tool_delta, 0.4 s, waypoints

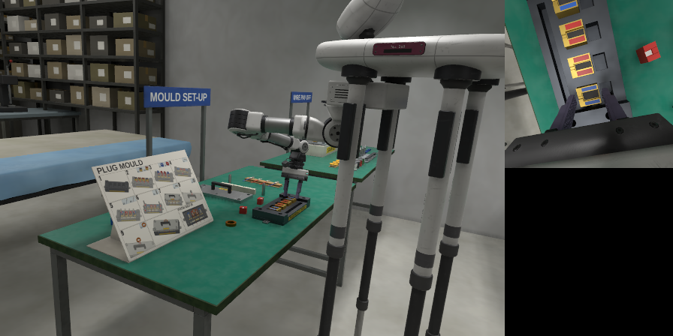R 202 468 1561, -12 97 -22, -87 1 50, 48. Base. Camera 523, 1 22 98, 100 -6 0

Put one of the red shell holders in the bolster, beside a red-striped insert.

R513521480494489526506 B500500500
